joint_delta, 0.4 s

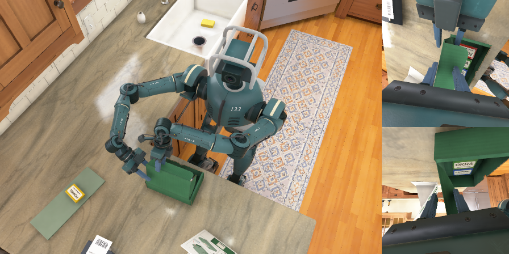R joints 97 43 -91 73 -39 71 -80, 551 -128 143, -2 80 -61, -97 -16 -17, 39. L joints 113 -8 -84 59 88 -99 -14, 515 -90 211, 34 6 -94, -93 -15 -34, 37. Torso joints 347. Base. Camera 916 343 1402, -45 -30 -84, -53 85 -2

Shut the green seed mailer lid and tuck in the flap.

R511514509480505536494501 L497501499501499503500501 B500500500
